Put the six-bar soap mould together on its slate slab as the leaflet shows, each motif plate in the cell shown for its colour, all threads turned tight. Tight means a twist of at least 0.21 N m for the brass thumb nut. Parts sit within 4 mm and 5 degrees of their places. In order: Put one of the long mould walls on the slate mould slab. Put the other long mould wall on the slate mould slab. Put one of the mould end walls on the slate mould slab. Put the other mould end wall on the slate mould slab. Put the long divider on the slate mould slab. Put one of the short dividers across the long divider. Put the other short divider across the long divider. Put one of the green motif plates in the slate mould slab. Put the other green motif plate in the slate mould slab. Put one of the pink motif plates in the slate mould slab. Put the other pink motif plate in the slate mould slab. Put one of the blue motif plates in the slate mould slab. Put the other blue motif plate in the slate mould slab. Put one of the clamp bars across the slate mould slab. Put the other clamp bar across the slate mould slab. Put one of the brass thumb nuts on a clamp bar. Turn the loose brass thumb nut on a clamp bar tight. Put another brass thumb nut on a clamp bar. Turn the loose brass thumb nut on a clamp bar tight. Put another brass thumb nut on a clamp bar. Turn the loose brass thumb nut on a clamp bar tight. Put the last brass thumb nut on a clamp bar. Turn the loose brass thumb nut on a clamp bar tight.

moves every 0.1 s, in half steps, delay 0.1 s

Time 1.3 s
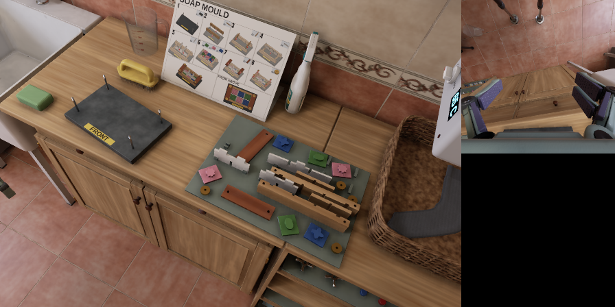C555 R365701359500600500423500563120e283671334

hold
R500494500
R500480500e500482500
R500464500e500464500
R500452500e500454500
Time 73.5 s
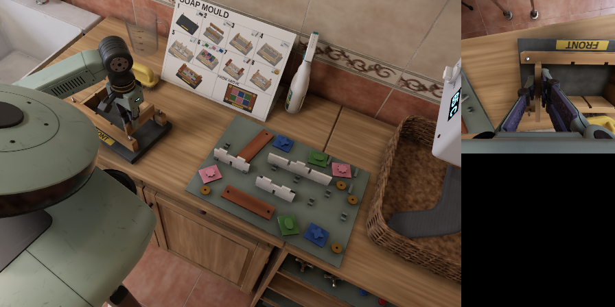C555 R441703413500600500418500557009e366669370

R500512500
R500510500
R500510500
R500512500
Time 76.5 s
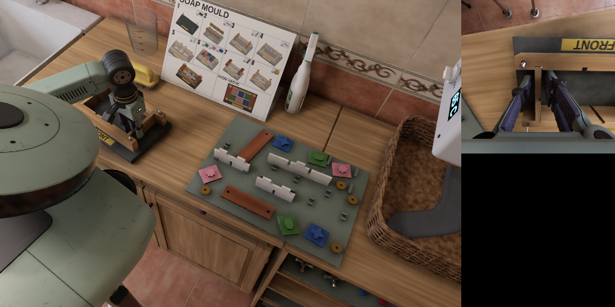C555 R441712413501600499418501557024e365669367

R514430498500496500500
R534422493500490500500e528442513
R574448486500474502500e543436535
R609480480500458500500e559466578
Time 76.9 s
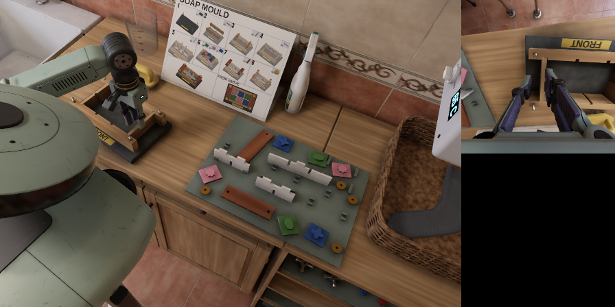C555 R446697412501600500414501551024e368661368

R623502478500450500500e569490600
R623506476500450500500e581490599
R625504474500450498500e591488593
R627504474500448498500e603490589
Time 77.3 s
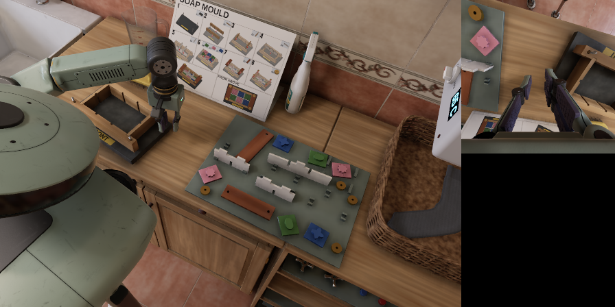C555 R473697407499600500402499518024e384655387

R625506478500448498500e611498582
R627506476500448498500e621502576
R623504476500450498500e622504564
R623504476500450498500e626510554
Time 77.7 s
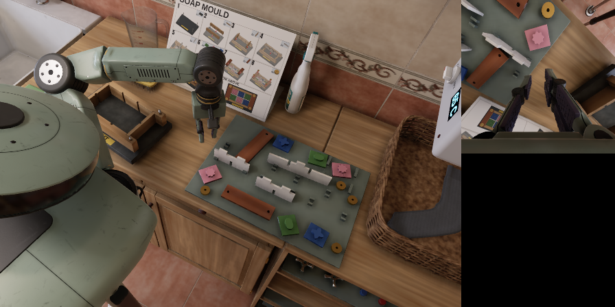C555 R500698401499600500402499479024e408653405

R625504476500448498500e631514544
R629506476502448498500e631502526
R625506478502450498500e627504514
R623504478500450498500e622502502
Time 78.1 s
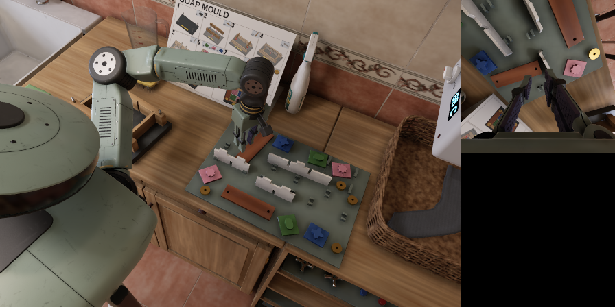C555 R527698396499600500417499444024e437654414

R625506478500448498500e626512496
R623506476502450498500e622514486
R615506478502454498500
R599506483502460498500
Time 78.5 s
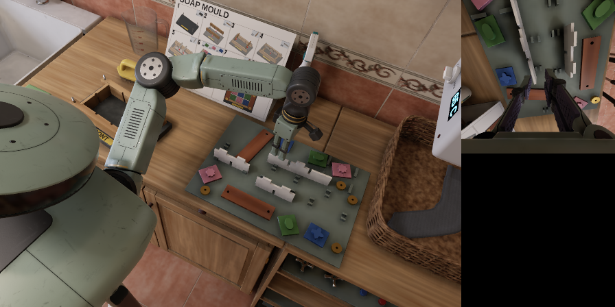C555 R554699391499600499444499417024e465655413

R566512490502472498500
R540520495502484498500
R520520497
R506514500
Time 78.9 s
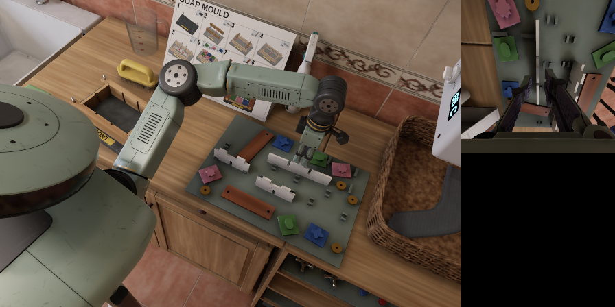C555 R567702388499600500460500408024e480656407

R500506502500500498500
R498504502
R500502500
hold
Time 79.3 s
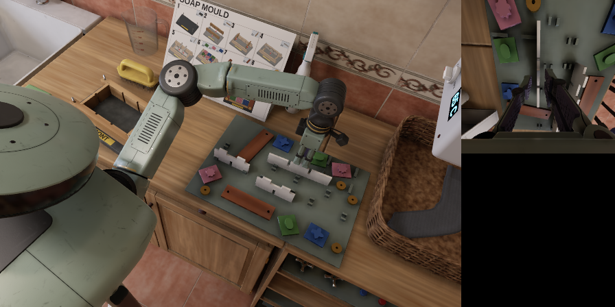C555 R567704388500600500460500408024e480656408

hold
hold
R500514500
R500528498
R500536498
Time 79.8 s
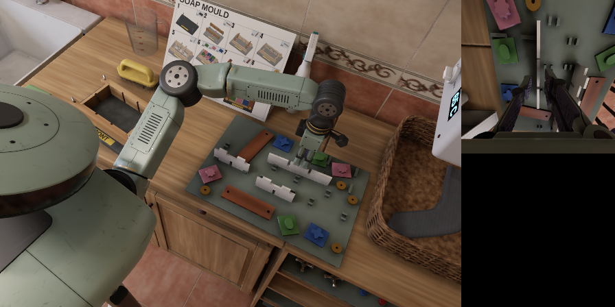C555 R567706388500600500460500408024e480657408

R500538500
R500534500
R500528500
R500520500
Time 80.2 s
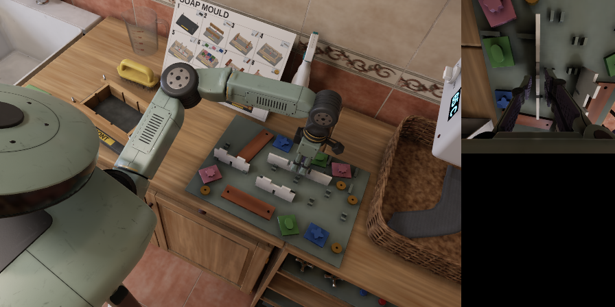C555 R567713388500600500460500408024e480660409

R500512500
hold
hold
R500500500500500500476
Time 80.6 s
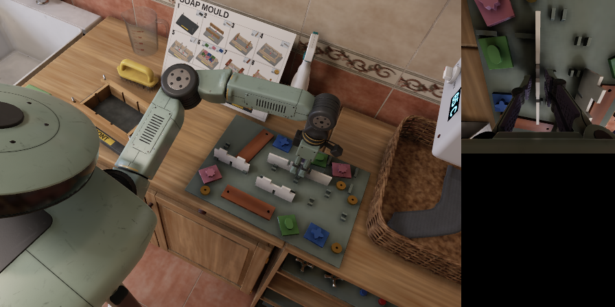C555 R567715388500600500460500408024e480662410

hold
hold
hold
hold
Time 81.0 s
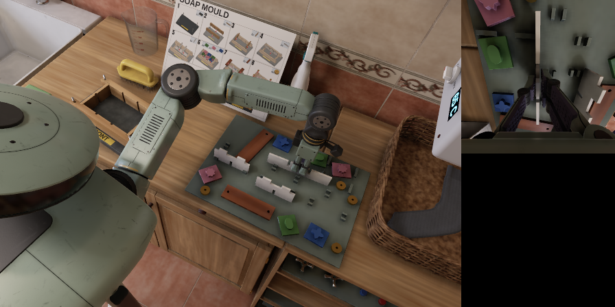C555 R567715388500600500460500408006e480662410

hold
hold
hold
R500482500
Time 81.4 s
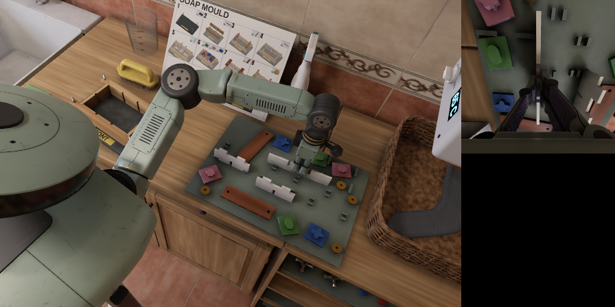C555 R567715388500600500460500408005e480662410

R500458500
R498430500
R490414502
R452426516500502500500
